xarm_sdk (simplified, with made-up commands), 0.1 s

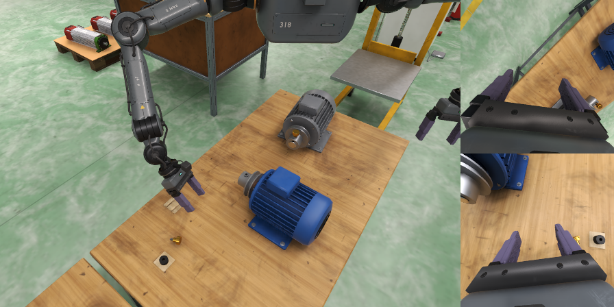R 474 -361 101, 31 55 -77, 93 -34 13, 70. L 351 404 283, 13 -13 -98, -3 -99 13, 94. Base. Camera 1057 -233 924, -70 -1 -72, -2 100 0
right.set_servo_cartesian([474.4, -361.4, 101.2, 170.6, -38.3, 75.7])
right.set_gripper_position(633)
left.set_servo_cartesian([351.1, 404.3, 283.2, 172.4, -7.7, -0.5])
left.set_gripper_position(850)
base.move(0.0, 0.0, 0.0)

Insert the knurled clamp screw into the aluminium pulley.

right.set_servo_cartesian([527.6, -384.5, 89.8, 175.1, -24.4, 78.4])
left.set_servo_cartesian([351.1, 404.7, 283.3, 172.4, -7.7, -0.5])
base.move(0.0, -0.2, 0.0)
